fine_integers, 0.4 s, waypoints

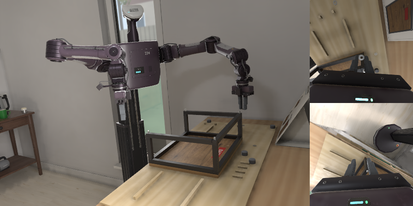R 411 -312 274, 0 0 -100, -85 52 0, 34. L 558 355 195, 0 0 -100, 100 1 0, 17. Base. Camera 1438 -838 564, -81 55 -21, 58 81 -9
41092,-31198,27448,-15344,27395,-25,3372,55753,35520,19523,-22041,-22366,-58,1733,0,0,0

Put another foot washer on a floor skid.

41073,-31280,27400,-15340,27390,-5,3372,57203,30316,21022,-22042,-22351,15,1586,-2,-3,0
